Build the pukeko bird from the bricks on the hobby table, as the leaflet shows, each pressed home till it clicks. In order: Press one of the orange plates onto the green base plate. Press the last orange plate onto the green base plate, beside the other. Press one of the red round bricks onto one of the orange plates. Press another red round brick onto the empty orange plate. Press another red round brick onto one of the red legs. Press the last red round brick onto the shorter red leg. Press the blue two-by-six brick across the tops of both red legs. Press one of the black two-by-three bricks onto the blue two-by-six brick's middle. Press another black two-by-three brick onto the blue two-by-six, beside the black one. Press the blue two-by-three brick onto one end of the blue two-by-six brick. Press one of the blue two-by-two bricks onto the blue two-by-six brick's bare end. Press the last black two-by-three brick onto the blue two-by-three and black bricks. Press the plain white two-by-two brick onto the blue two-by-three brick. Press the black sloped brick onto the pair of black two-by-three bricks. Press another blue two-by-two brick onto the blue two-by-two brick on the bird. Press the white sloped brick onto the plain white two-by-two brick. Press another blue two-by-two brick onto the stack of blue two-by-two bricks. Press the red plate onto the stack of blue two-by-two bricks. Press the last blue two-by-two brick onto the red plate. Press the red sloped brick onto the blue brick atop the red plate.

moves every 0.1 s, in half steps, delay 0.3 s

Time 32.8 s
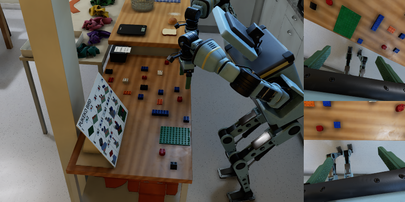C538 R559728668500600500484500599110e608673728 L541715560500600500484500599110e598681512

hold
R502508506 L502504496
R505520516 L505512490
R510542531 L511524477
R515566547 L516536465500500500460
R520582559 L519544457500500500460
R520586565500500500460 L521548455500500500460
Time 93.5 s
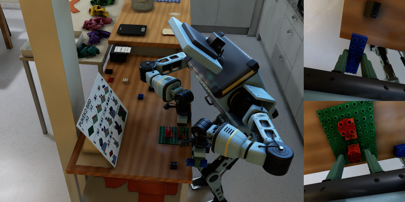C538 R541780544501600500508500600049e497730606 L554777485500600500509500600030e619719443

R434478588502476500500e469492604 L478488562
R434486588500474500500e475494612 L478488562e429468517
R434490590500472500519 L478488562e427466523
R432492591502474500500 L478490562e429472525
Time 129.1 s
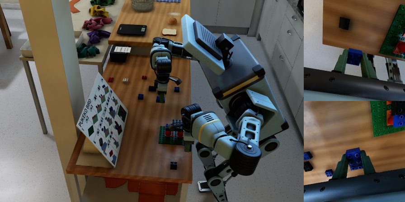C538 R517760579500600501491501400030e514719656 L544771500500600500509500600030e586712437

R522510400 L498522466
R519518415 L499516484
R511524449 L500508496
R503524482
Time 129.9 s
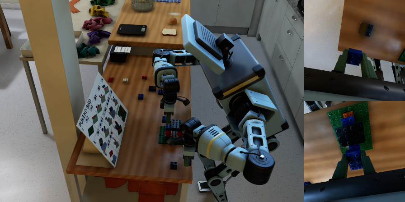C538 R524765546500600501491501400030e514719621 L543777486500600500508500600030e599719433

R498500502
R498502500
R498506498
R500518498
R502528498
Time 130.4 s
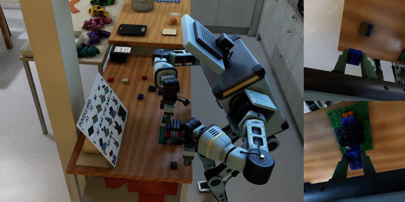C538 R524765546500600500491500400030e514719621 L543777486500600500508500600030e599719433

R504524500
R504514500
R504508500
R504508500
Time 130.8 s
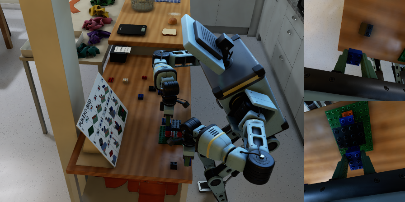C538 R524769545500600501491501400030e514722621 L543777486500600500508500600030e599719433

R504506500
R504504500
R504506500
R500506500
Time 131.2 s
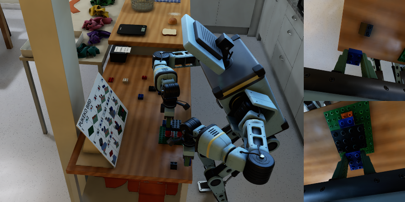C538 R525771545500600500491500400030e514723621 L543777486500600500508500600030e599719433

hold
hold
R500514500500500498500
R500522502
R500522502500500498500
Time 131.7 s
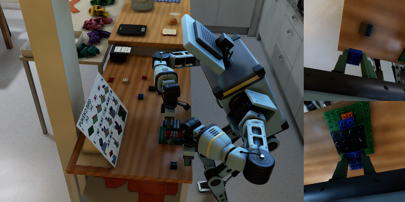C538 R525772545500600500491500400030e514723621 L543777486500600500508500600030e599719433

hold
R500512502e498498504
R500504502
R500502502
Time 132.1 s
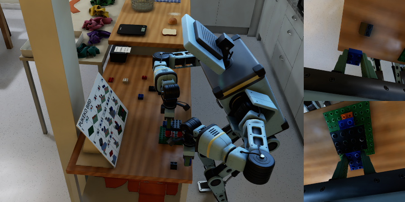C538 R525773545501600500491500400030e514724621 L543777486500600500508500600030e599719433

hold
hold
hold
R500502500500500500519
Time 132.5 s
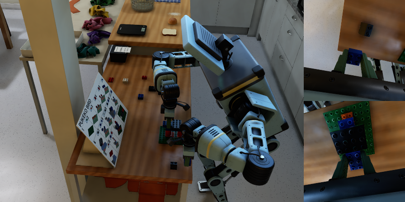C538 R525773545501600500491500400030e514723621 L543777486500600500508500600030e599720433

hold
hold
hold
R500496500 L500500502
R498484500 L501496508
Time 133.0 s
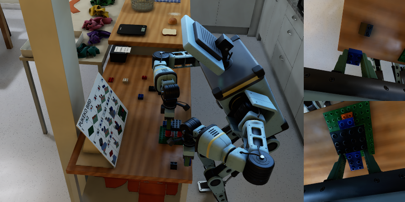C538 R525773545501600500491500400049e514723621 L543777486500600500508500600030e599720433

R498470504 L501490518
R496454524 L500480536e470476508
R489446549 L501472550e461468511
R483458577 L502468558e453468515
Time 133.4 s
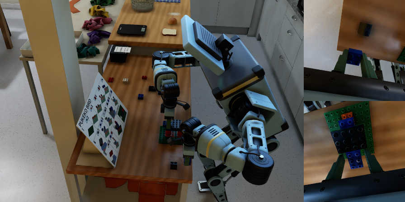C538 R525770546501600500491500400049e514722621 L543776488500600500508500600030e597719433

R480480595500500500503 L504470560e451466519
R479490602 L502470562e447462523
R479496604 L504470562e446466528
R479504604 L504472562e446468530
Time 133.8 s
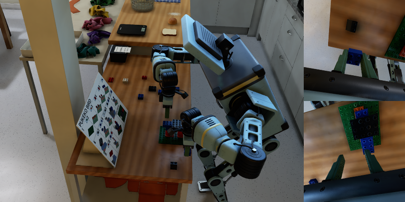C538 R522761561501600500491500400052e512718636 L543770499500600500508500600030e588712437

R479508604 L502474564e446464534
R479508604 L502476566
R479510604502498500500 L502476566
R479514602 L502478566
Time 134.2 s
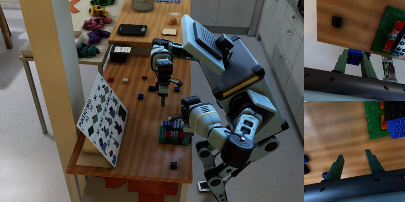C538 R518761580501600499491499400052e513719653 L544764511500600500508500600030e579707441

R479516602 L502484566
R479518602e550510591 L502490566e449468555
R479520602e556508587 L502498566e452470557
R479524602e559510578 L502514562
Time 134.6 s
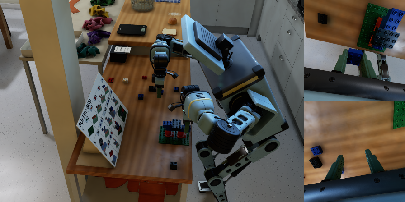C538 R513764602500600500492500400052e519723675 L544759526500600500508500600030e567699450

R481528601 L502532554
R480532599 L500544534
R480536595 L501548514
R483544581 L500540502
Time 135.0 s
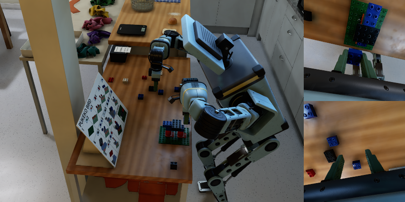C538 R509768624500600500492500400052e531725694 L545761539500600500508500600030e556693463

R488550563 L500526500
R492544539 L500512500
R497532514
R500516500
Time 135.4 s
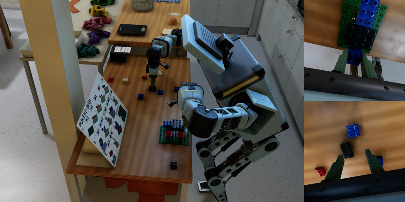C538 R505777643500600500492500400052e545729707 L545770543500600500508500600030e550697468

hold
hold
hold
R500516504 L496504504
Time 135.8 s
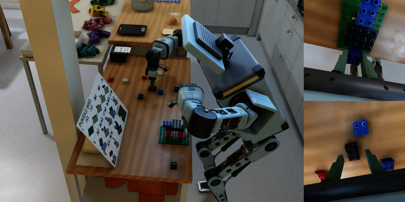C538 R504783646500600500492500400052e548731709 L545771543500600500508500600030e549698468

R501534508500498500500 L494508506
R501536508 L494510506
R500526504500500500460 L494508502
R500514500500500500460 L496506498
R500506498500500500460 L496504498
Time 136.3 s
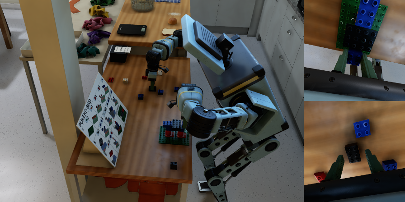C538 R504786647500600500493500400052e549732709 L544771543500600500508500600030e548698469

R500500498500500500467 L498504500
R500500500 L500506500
hold
hold
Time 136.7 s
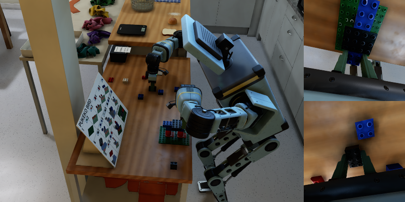C538 R504790647500600500493500400031e549733709 L543773543500600500508500600030e548699469

hold
L500508500
L500514500
L500512500
L500512500500502500500
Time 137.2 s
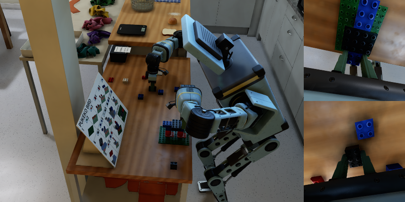C538 R504790647500600500493500400030e549733709 L543773544500600500508500600030e548699469

L500508500
L500502500
L500500500500500500500
hold
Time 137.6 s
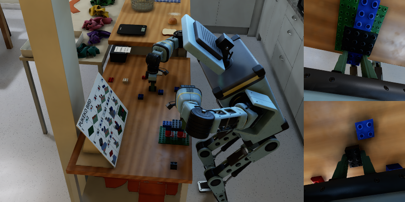C538 R504790647500600500493500400030e549733709 L543774544500600500509500600030e547699469

hold
L500500500500500500519
hold
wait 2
R500492500 L500494500
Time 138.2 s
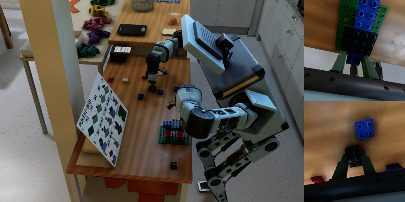C538 R504790647500600500493500400030e549733709 L543774544500600500509500600043e547700469

R500476498 L500484500e508482499
R503458480e486482493 L500466498500506500500e514476497
R509446449 L502446496500516500500
R517444421 L499436484500528500500
